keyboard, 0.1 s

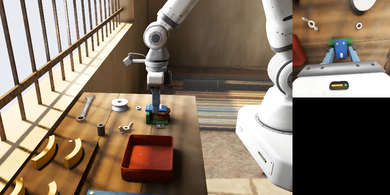R 28 407 851, 0 100 0, 10 0 100, 47. Camera 456, 0 41 91, 100 1 0

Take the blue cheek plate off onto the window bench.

> x16
